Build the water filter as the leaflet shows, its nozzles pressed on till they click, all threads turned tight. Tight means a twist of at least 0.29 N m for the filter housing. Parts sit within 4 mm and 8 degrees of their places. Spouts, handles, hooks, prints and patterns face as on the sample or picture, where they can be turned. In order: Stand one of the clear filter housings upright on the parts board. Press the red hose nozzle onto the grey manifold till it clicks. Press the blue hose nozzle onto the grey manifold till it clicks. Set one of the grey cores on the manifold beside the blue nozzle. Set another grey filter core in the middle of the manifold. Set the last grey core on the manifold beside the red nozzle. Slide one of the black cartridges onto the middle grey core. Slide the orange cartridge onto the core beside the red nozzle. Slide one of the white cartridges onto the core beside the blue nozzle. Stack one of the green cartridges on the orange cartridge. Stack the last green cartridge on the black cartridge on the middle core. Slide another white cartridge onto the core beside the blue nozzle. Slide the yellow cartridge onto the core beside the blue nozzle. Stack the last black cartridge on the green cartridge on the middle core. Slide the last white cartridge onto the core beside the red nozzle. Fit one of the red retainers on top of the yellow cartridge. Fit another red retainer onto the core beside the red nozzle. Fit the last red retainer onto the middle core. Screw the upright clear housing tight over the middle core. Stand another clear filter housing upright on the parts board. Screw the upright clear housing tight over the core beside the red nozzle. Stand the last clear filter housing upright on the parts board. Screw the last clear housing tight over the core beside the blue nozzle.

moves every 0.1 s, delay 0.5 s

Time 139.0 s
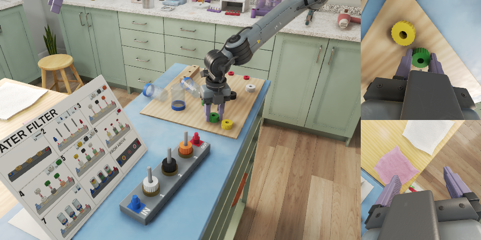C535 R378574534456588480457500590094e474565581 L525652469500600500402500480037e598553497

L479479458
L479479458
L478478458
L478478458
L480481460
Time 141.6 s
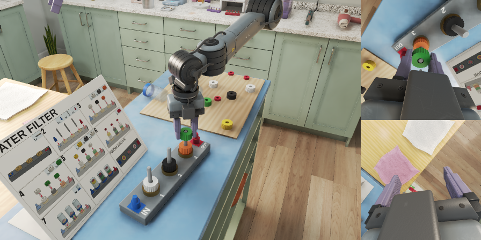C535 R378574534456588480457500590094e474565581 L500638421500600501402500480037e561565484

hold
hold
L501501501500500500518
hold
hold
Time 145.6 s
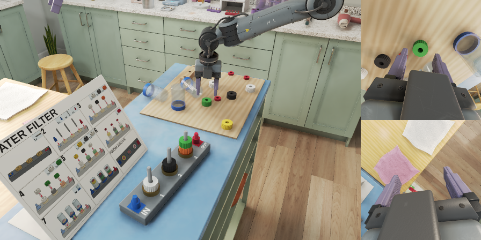C535 R378574534456588480457500590094e474565581 L521646499500600500401500511055e599553473

Le498501499
hold
L500500500500500500476
hold
hold
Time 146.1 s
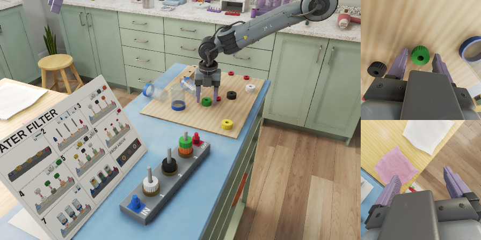C535 R378574534456588480457500590094e474565581 L521656499500600500401500512055e595555475

hold
hold
hold
hold
hold
hold
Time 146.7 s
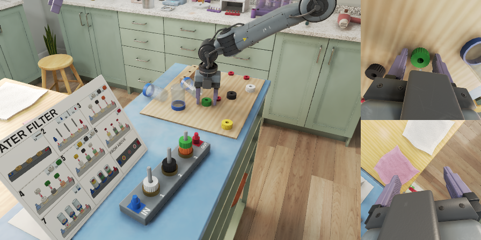C535 R378574534456588480457500590094e474565581 L521657499500600500401500512050e595555475

L500499500500500500490
hold
L501500500
hold
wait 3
L499488498
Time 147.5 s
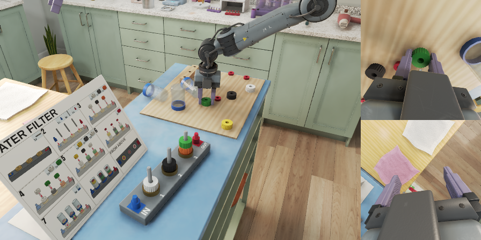C535 R378574534456588480457500590094e474565581 L521657499500600500401500512038e595555475

L498476495
L495468484
L490466472
L485473460
L483483454
L483487450
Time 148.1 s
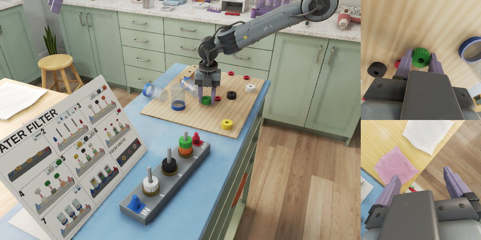C535 R378574534456588480457500590094e474565581 L521652498499600500401499512038e597554474

L483487449
L483487449499500500500
L483488450
L483488449
L483487450
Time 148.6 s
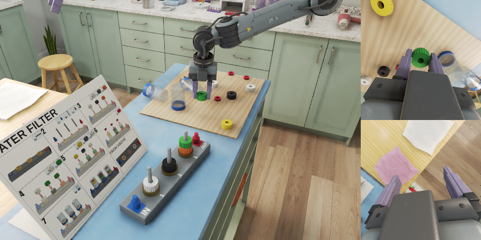C535 R378574534456588480457500590094e474565581 L513639477499600501401499512038e598554486

L483487450
L483487450
L483487450
L483487450
L483487450
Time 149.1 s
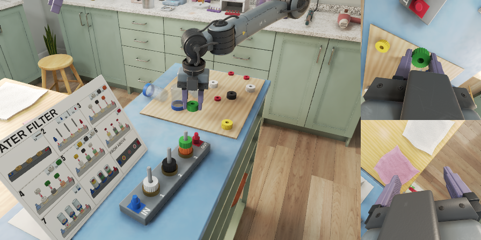C535 R378574534456588480457500590094e474565581 L504632450499600500401499512038e578561496

L483488451
L483490450
L485495453
L489507469
L495518486
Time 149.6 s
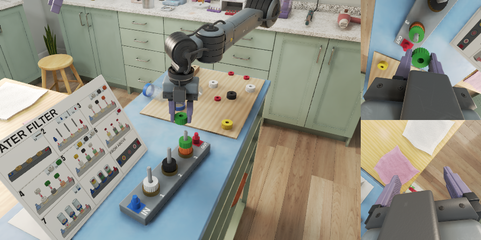C535 R378574534456588480457500590094e474565581 L495625422499600500401499512038e556565486

L499516497
L500506500
hold
L500501501
hold
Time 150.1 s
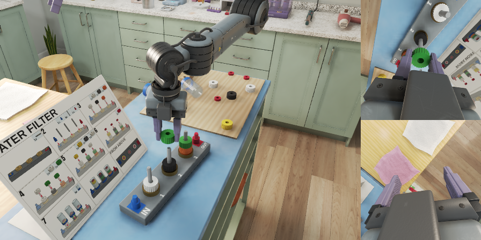C535 R378574534456588480457500590094e474565581 L488626403500600500401500512038e546563469

hold
hold
L501501500
L502503500501500499500
L502506500
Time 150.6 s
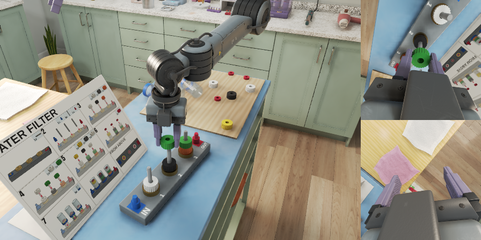C535 R378574534456588480457500590094e474565581 L488628403499600500401499512038e547563469

L500509500500500500500
L500515500
L500520500
L500522500e504498488
L500522500
L500517499
L499511500
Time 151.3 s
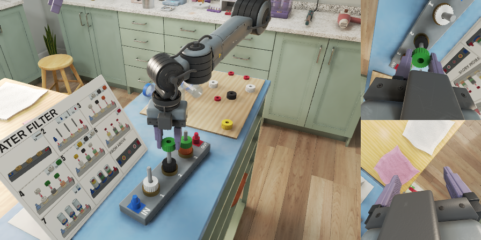C535 R378574534456588480457500590094e474565581 L488631403500600501401500512038e548563467

L500505500
hold
hold
hold
L500500500500500500517
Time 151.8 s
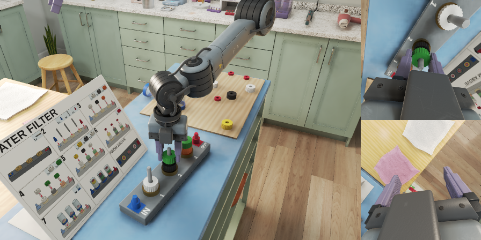C535 R378574534456588480457500590094e474565581 L488641402500600501401500512038e549562463

hold
hold
hold
hold
hold
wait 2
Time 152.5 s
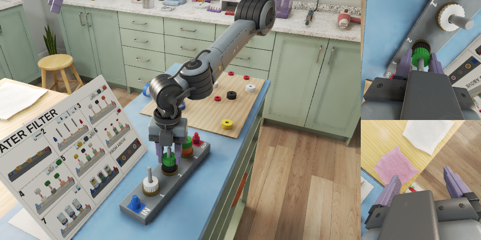C535 R378574534456588480457500590094e474565581 L488643402500600501401500512040e549562462

L499488501500501500500
L500475503
L503465513500502500500
L508462524500503500500
L513473537500503500500
L516488546500503499500
L516500552500503499500
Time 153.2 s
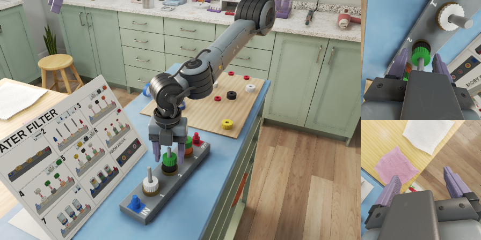C535 R378574534456588480457500590094e474565581 L488639403500600500401500513055e549563465

L516506552500503500500
L517509552501504500500
L517509551501504500500
L516508551500503500500
L516508551500503500500
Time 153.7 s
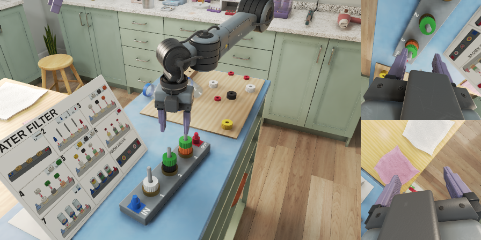C535 R378574534456588480457500590094e474565581 L494625420500600500402500518055e557565485

L516508551501503500500
L516508551501503500500
L515508551500503500500
L516508551500503500500
L516508551500503501500
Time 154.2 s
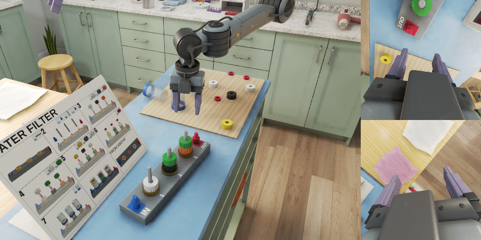C535 R378574534456588480457500590094e474565581 L503630449500600499403500524055e580561495

L515508551501503501500e513491455
L516508551501503500500e501495457
L515508551501503500500
L516508553501504500500
L516508552500504500500
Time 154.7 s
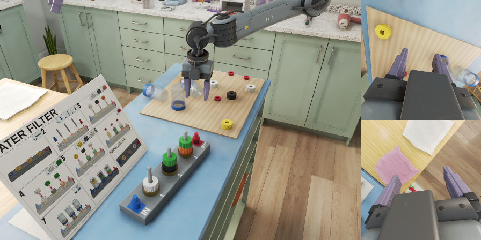C535 R378574534456588480457500590094e474565581 L512634477500600499404500530055e599554481

L517508552500503500500
L517508553501503500500
L518508553501504500500
L517508550500504500500
L512511536
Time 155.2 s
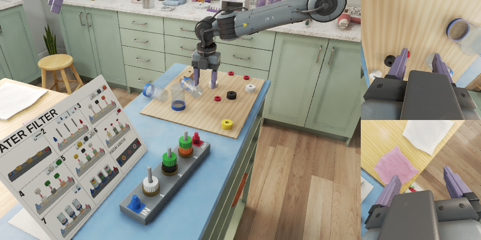C535 R378574534456588480457500591094e474565582 L520638502500600500406500535055e596553463

L507513522501502500500
L504509510
L502503503
hold
L500501500
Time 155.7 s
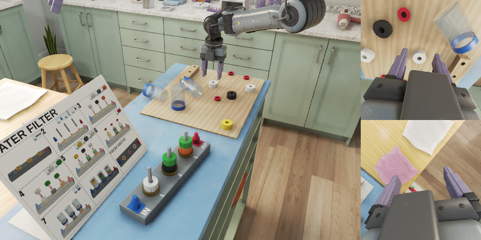C535 R378574534456588480457500591094e474565582 L529643530499600499408500540055e578559461

hold
hold
L499499500
hold
hold
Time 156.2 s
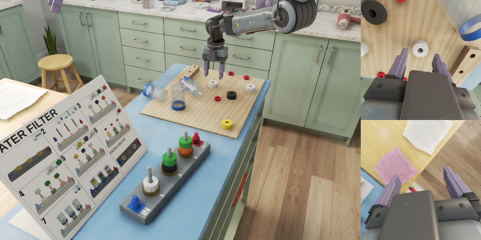C535 R378574534456588480457500590094e474565581 L531647536499600500409499542055e576561465

hold
L501512499500500499500
L501523499
L501524500e498502509
L500519500e496502506
L500511499
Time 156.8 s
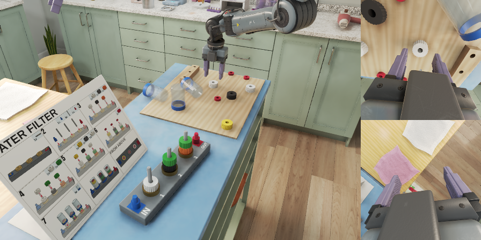C535 R378574534456588480457500590094e474565581 L531647536499600500409499542055e576561465

hold
hold
L500500500500500500477
hold
L500500500
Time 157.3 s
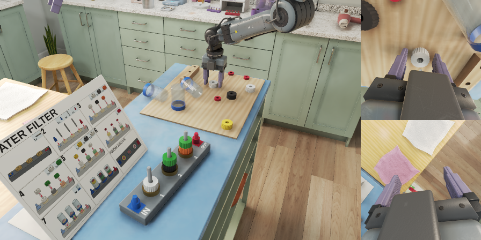C535 R378574534456588480457500590094e474565581 L531657536500600500409500542055e577562470

hold
hold
hold
hold
hold
L500488499
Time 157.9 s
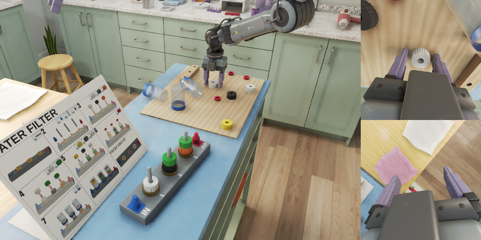C535 R378574534456588480457500590094e474565581 L531657536500600500409500542041e577561470

L498476495500500500490
L494470483
L489469470
L485477459
L483486453
L482491451
